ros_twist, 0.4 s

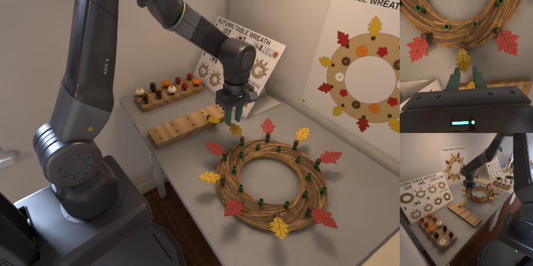R 539 -89 109, 1 1 -100, -98 19 -1, 28. Base. Camera 71 -503 618, 46 58 -67, 77 -64 -3

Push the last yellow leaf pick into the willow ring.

twist: {linear: {x: 0.019, y: 0.224, z: -0.006}, angular: {x: 0.09, y: -0.01, z: 0.04}}
gripper: {position: 0.028}
cmd_vel: {linear: {x: 0.000, y: 0.000}, angular: {z: 0.000}}
